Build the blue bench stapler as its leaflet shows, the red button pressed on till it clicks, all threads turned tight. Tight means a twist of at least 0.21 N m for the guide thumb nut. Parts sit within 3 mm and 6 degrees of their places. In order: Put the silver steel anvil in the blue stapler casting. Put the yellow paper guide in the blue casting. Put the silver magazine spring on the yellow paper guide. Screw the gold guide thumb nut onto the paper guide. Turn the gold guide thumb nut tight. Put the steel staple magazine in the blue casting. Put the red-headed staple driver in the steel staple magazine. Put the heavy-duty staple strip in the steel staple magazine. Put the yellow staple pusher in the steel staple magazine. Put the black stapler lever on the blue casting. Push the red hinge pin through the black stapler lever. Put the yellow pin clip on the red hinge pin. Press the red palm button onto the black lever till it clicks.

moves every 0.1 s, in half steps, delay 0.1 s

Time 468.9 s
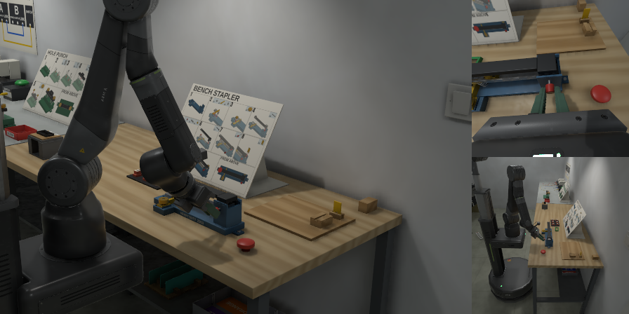C518 R489654613551571549569500428017e447519582

R507500507
R507500507
R505500506
hold
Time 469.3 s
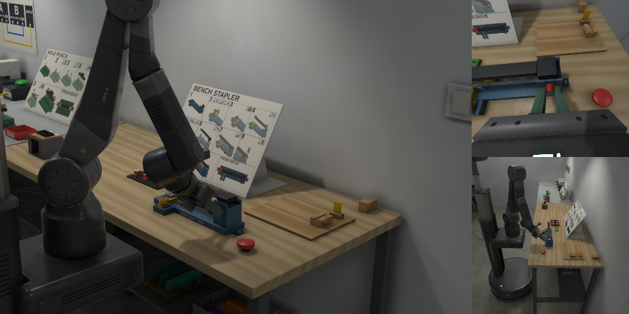C518 R491654614551571549569500428017e447519582

hold
R500500502
hold
hold
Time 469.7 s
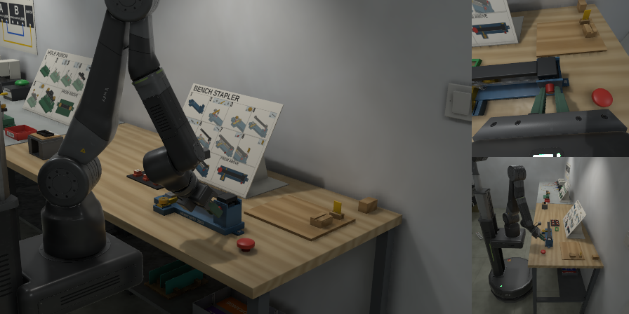C518 R491654614551571549569500428017e447519582

hold
hold
hold
hold
hold
R500500502500500500511
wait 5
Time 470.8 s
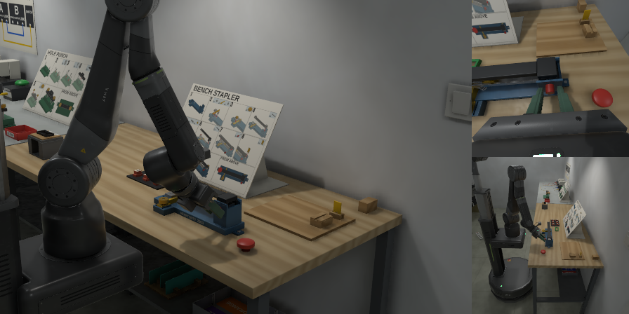C518 R491654614551571549569500428028e447519583

R496498498
R489490491
R487482487
R489470487
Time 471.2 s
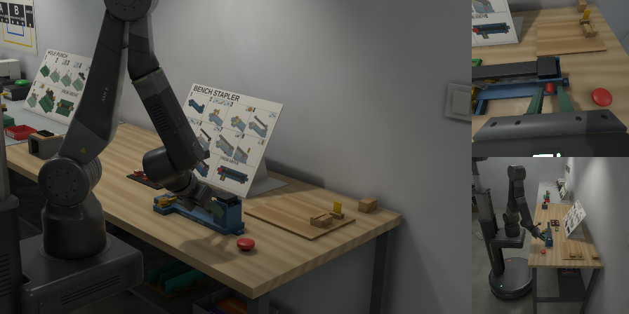C518 R490653613551571549569500428028e443518582

R497462490500500500516
R512460495498500502500
R524462502496500504500
R537466506496500504500
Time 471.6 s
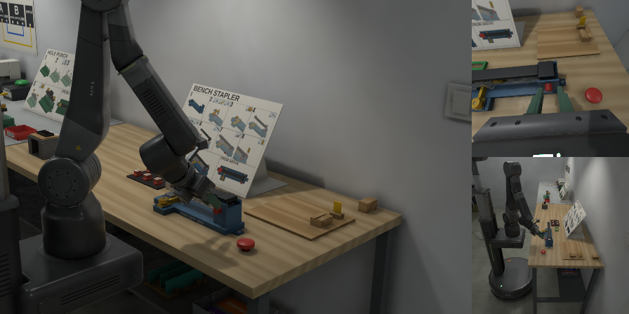C518 R491645611550572549570500428043e428513585

R547468509494500505500
R556470515494500505500
R564470518494502505500
R572472521493502507500
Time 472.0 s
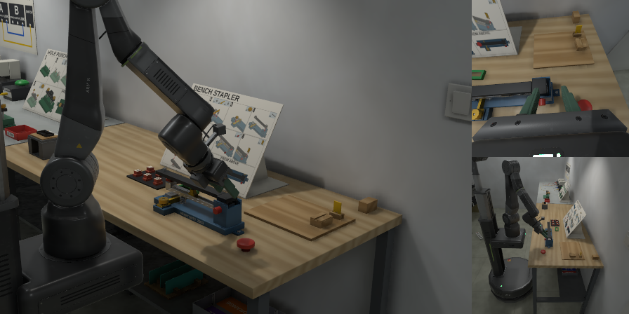C518 R502638613547575546570500429044e425513588

R581474526493500509500
R591478529493500509500
R595480529493502507500
R596482531493502507500
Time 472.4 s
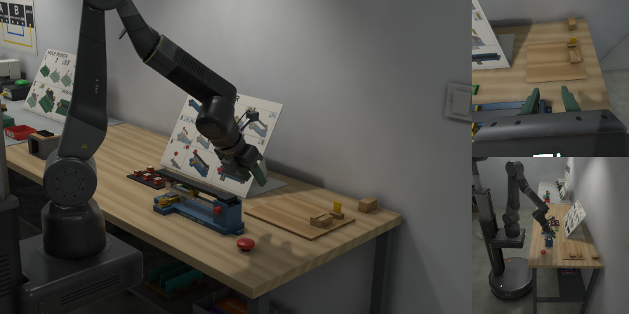C518 R521633619542581542570500429044e435515593

R596486531493500509500
R598490530491500507500
R596494533491500507500
R594498535493500507500
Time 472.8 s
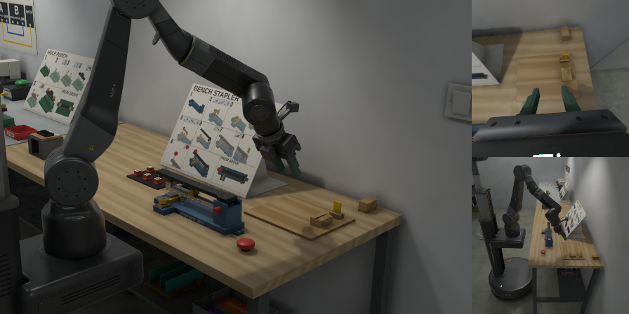C518 R540630625537585537570500428044e447520597

R594502531493500507500
R587510529493500507500
R575518529493500507500
R554526521494500505500
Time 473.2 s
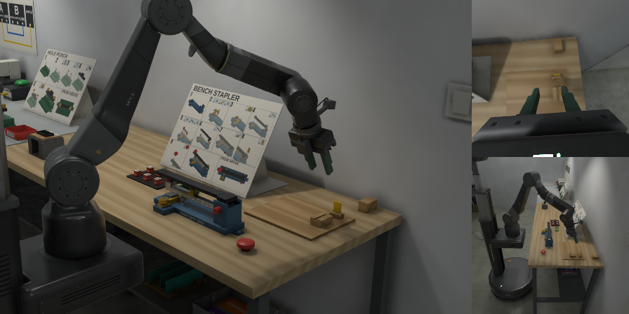C518 R563632634531590530570500429044e467532606

R535526513498500502500
R517518506
R506510503
R500504502
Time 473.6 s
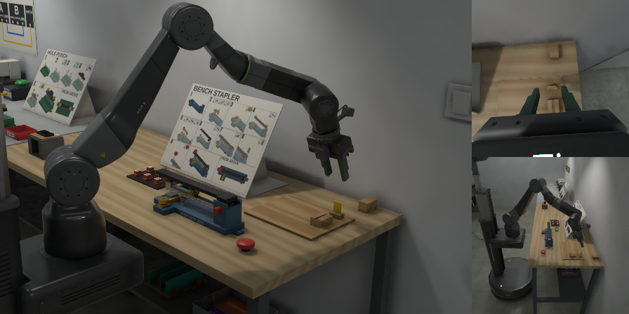C518 R570637636529591529570500429044e473537608

R498502500
hold
hold
hold
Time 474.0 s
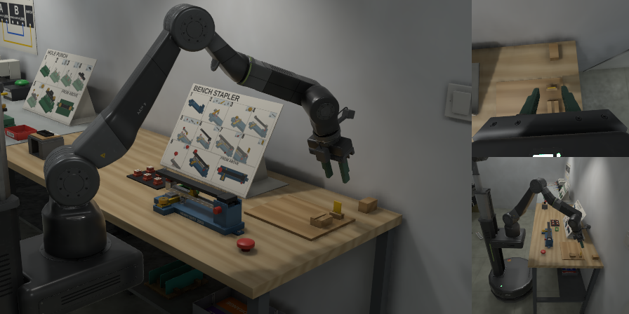C518 R571638636529591529570500429044e474537608

hold
hold
R496498500
R494496501
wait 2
R498500500
R500510500
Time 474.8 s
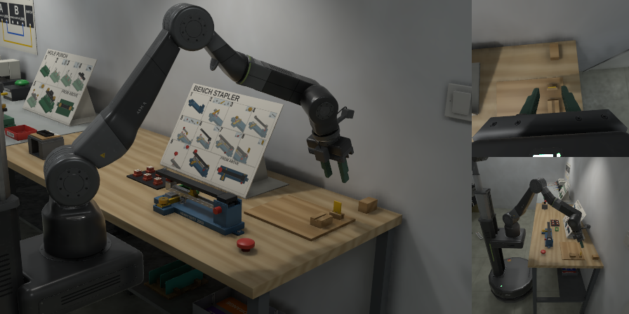C518 R570638636529591529570500429044e473537608

R500522502498502500500
R502536504
R502544504
R502544504
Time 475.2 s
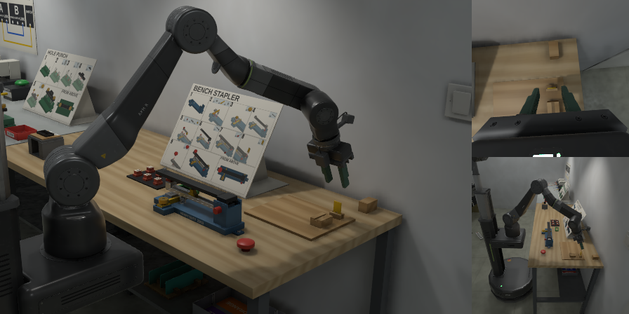C518 R571644637529592528569500428044e477540610

R502538504
R500534504
R500530504
R500524502
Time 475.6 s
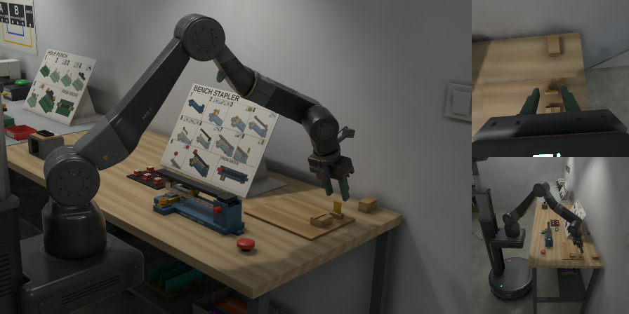C518 R572653638529592528569500428044e480544612

R500516502
hold
hold
R496498500500500500472
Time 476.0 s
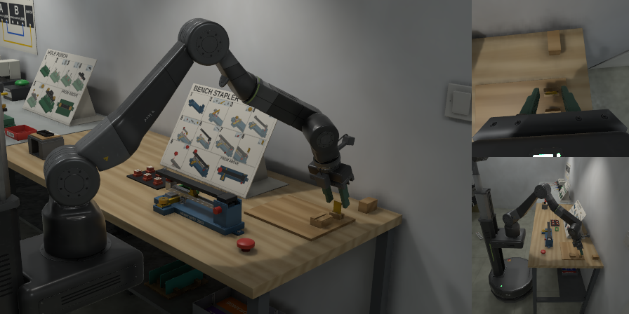C518 R572656638529591528569500428044e482546612

hold
R498498500
hold
hold
hold
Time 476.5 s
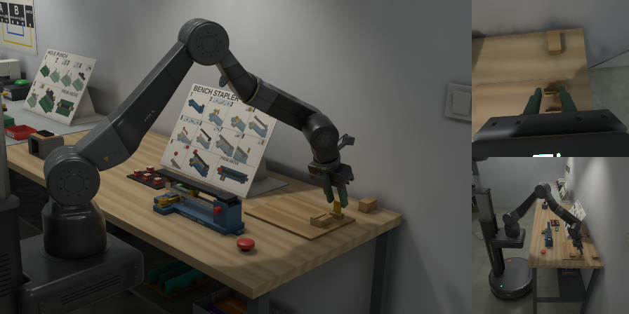C518 R572656638529592528569500428023e482546612

hold
hold
R498500500
R498500500500500500490
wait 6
R498486500
R494470499
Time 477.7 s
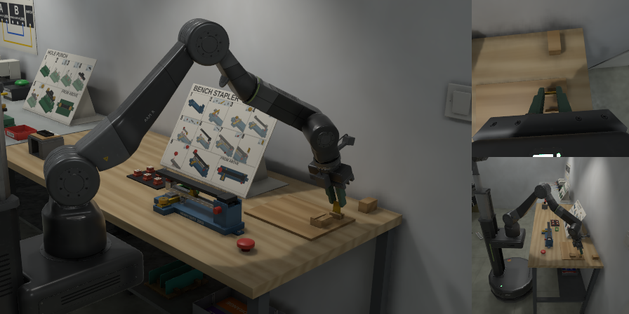C518 R572656638529592528569500428023e482546612

R482460498502500500500
R463458494502500502500
R435458488502500504500
R410460485504500504500
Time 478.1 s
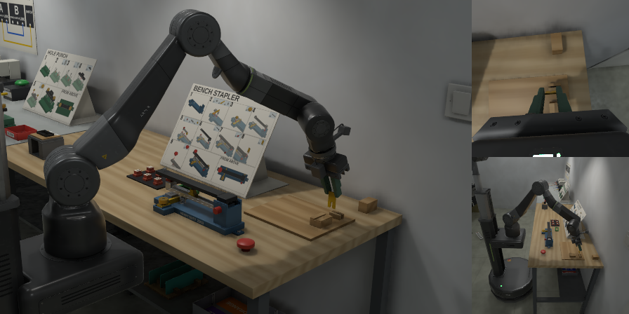C518 R564647637528591529569502428023e473537609

R400464482
R396468482502500504500
R394474482503500506500
R394476482503500506500
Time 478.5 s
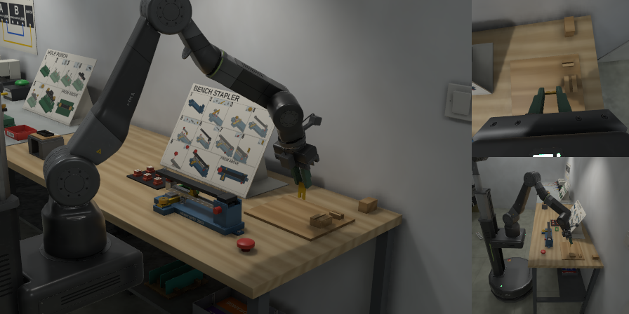C518 R542640632526591532569505428023e457525604

R394478482502498504500
R396480480504498504500
R400484482504500504500
R408488483502500504500
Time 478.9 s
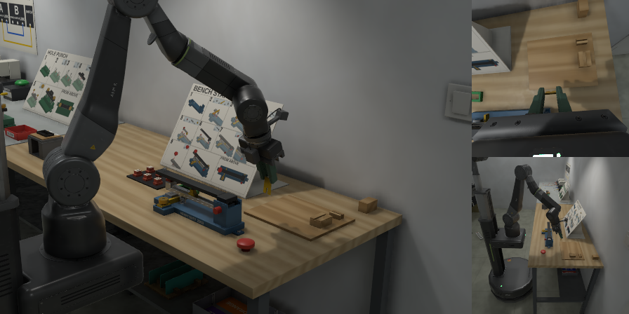C518 R519636628524591534569509428023e439517598

R424494487502500504500
R445500489502500504500
R467504493
R484506498
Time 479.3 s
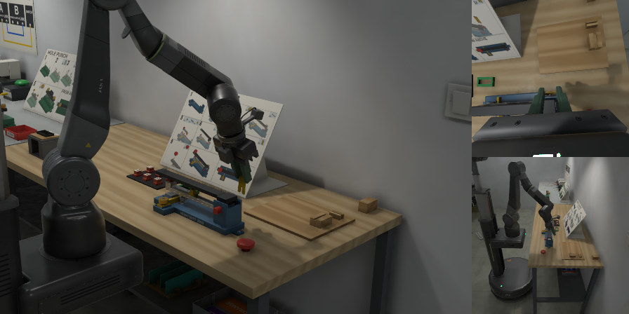C518 R506636626522591536569512428023e430514595

R494504501500498502500
R498502500
hold
R498500500
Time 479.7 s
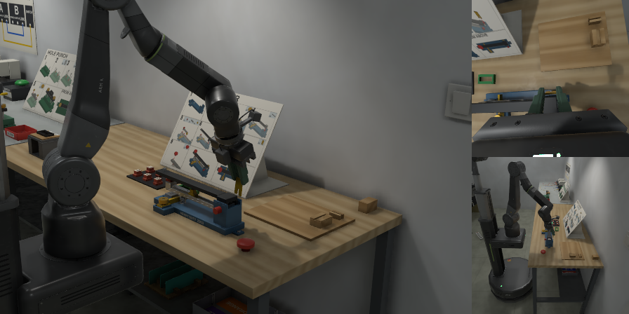C518 R506636626521591536569512429023e431514595

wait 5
R500500500
hold
R500500500
hold
hold
R498502500
R498504500
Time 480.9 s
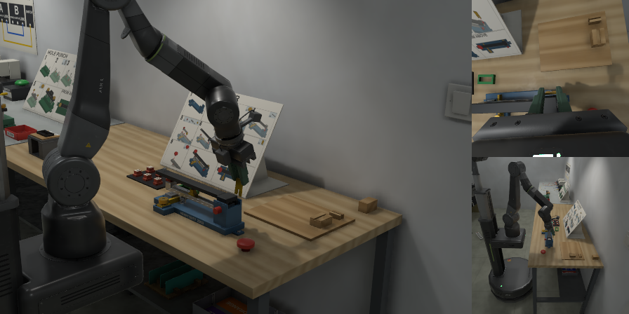C518 R506637626521591536569512429023e431515595

R498506500
R498510500
R498510500
R496510500
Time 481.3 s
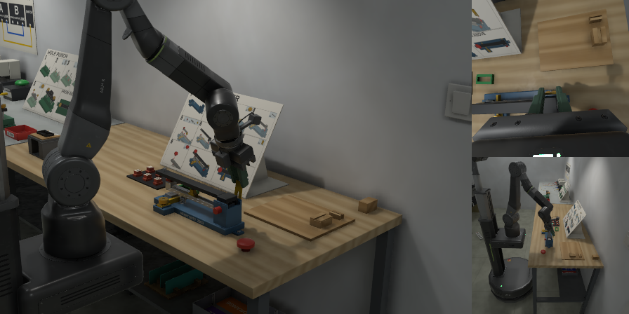C518 R506639626521591536569512429023e433515596

R496508498
R496508498
R496510498
R496510500
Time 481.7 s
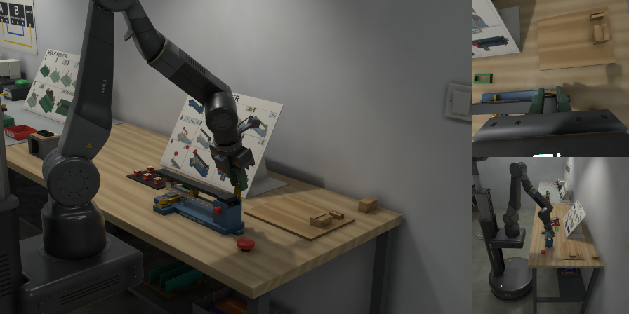C518 R505641626521591536569512429023e434515596

R498510500
R498510500
R498508500
R500508498
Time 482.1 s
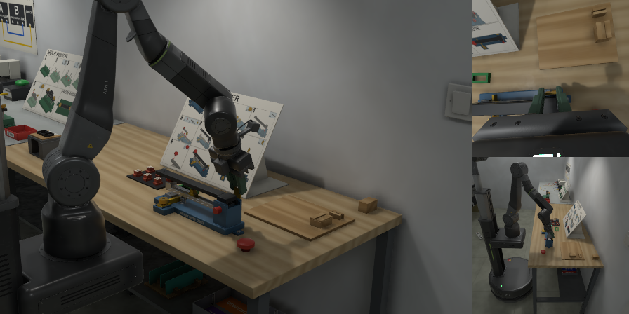C518 R505643626521591536569513429023e436516597

R500510498
R500514500
R500500500
R500500500498500500500
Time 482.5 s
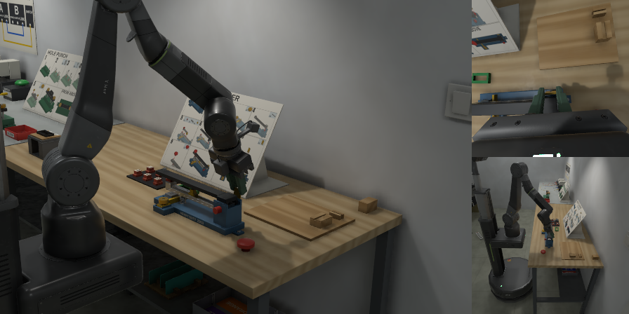C518 R505643626521591537569513429023e436516597

hold
hold
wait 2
R502490498
R504480500
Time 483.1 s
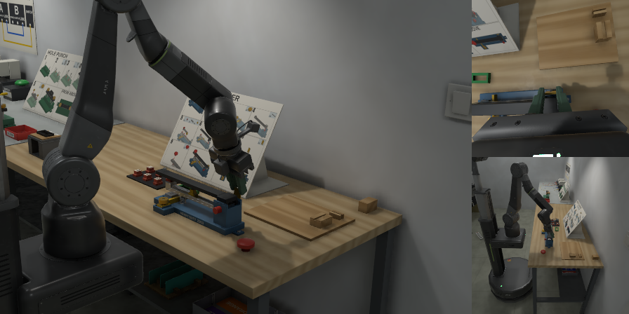C518 R505643626520591536569513429023e435516596

R502474500
R500474500
R502480502
R500490502
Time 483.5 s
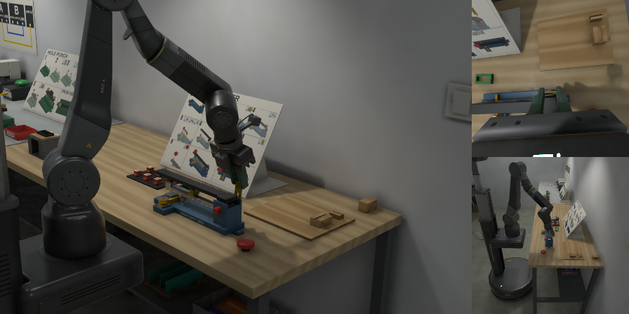C518 R506638626521591536569512429023e432515595

R500496500
R500496500
hold
hold
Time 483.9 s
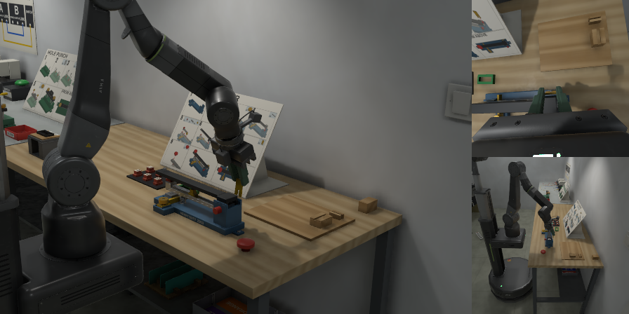C518 R506637626521591536569512429023e431515595

hold
R498500500
R498504500
R498506502
R498508502
R496510500
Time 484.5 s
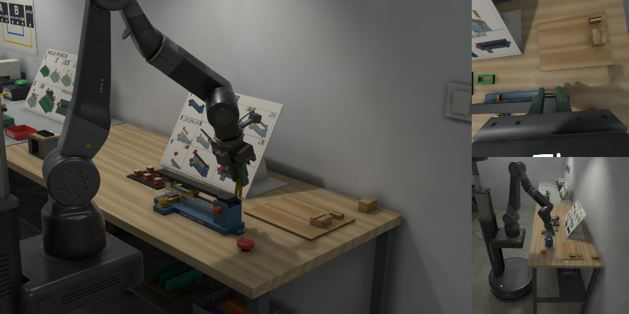C518 R506638626521591536569512429023e432515595

R496510498
R496510498
R494510497
R496508498
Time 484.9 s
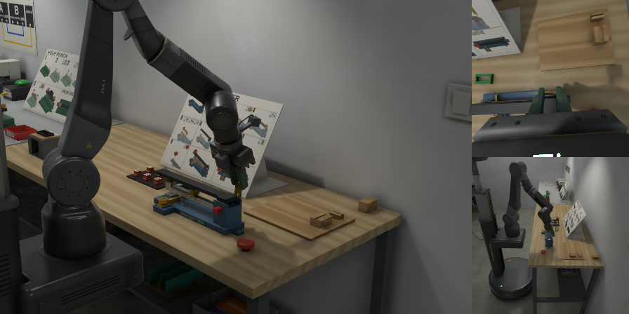C518 R505640626521591536569512429023e434515596

R498508500
R498510500
R498510500
R498510500
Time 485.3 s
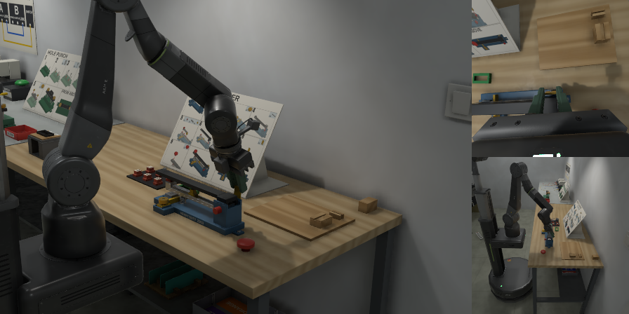C518 R505643626521591536569512429023e435516597

R500510500
R500510500
R500514500
R500500500500500500500
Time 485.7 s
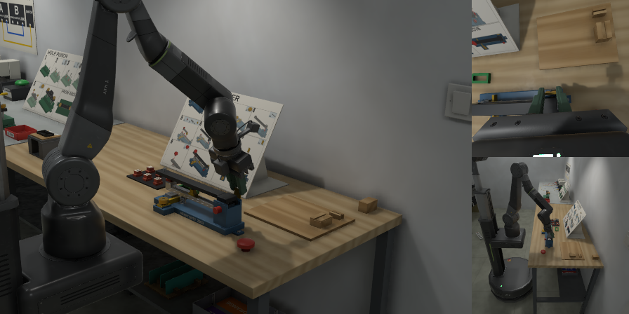C518 R505643626521591537569513429023e436516597

hold
hold
hold
hold
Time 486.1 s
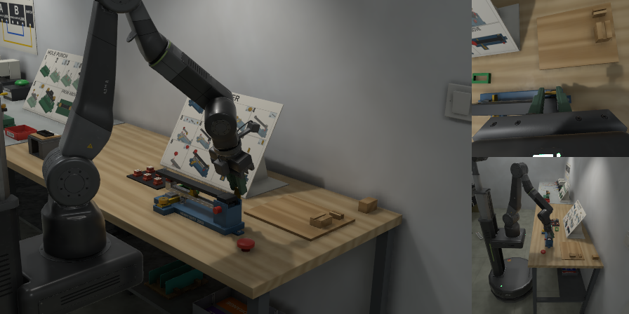C518 R505643626521591537569513429023e436516597

hold
R500488500
R502474502
R502466502
R502468500
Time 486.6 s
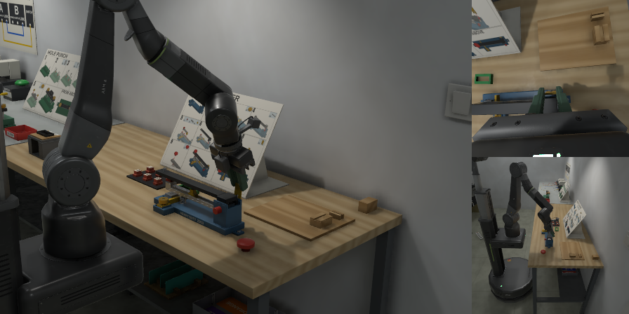C518 R506639626521591537569513429023e433515595

R502476500
R502486500
R500492500
hold
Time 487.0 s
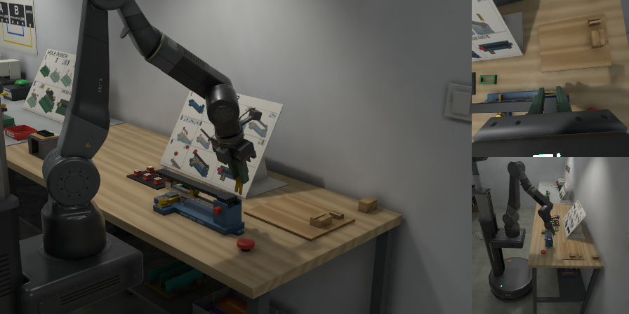C518 R506635626521591537569513429023e430514594

R498498500
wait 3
R498506500
R498510498
R498510498
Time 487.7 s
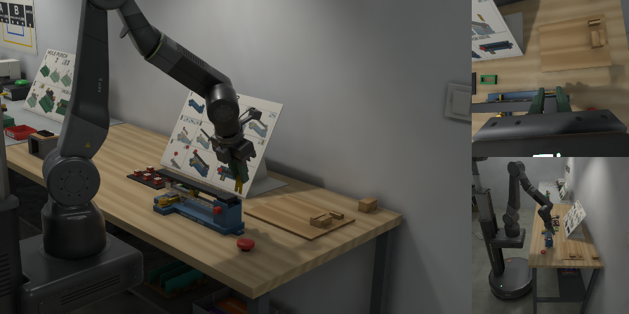C518 R506636626521591537569513429023e431514595

R498510498
R498510500
R498510500
R496510498
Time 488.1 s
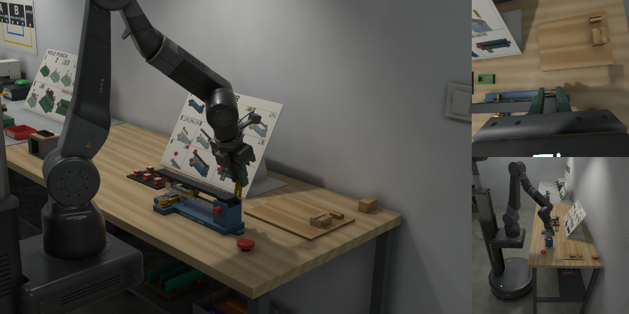C518 R506638626521591537569513429023e432515595

R494510499
R494510499
R496508498
R498508500
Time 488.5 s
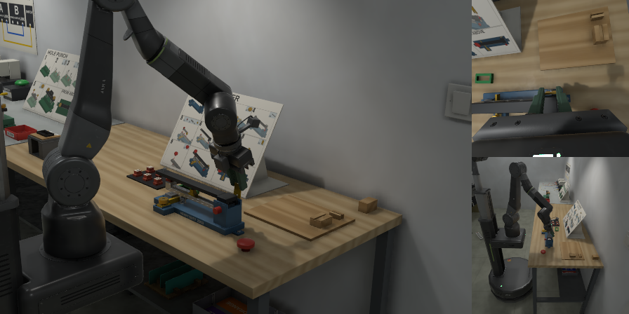C518 R505641625521591537569513429023e434515596

R500510500
R500510500
R498510500
R498508500
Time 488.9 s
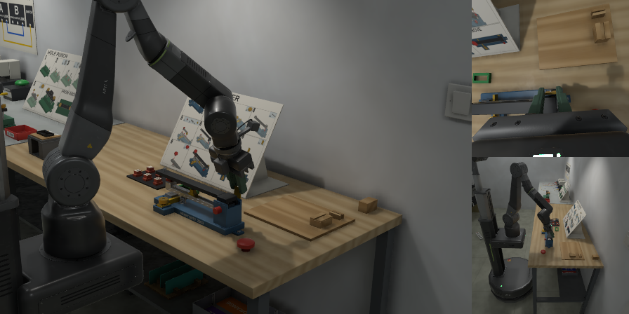C518 R505643625521591537569513429023e436516596

R500508500
R500506500
R498504500498500498500
R496502502
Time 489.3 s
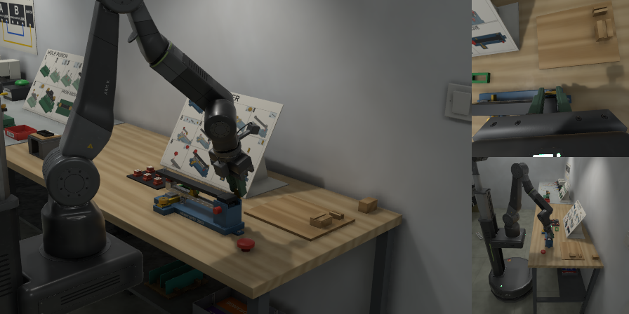C518 R505644626521591537569513429023e437516597

R496502502
R496502502
R494504505496500496500
R494506505491500491500
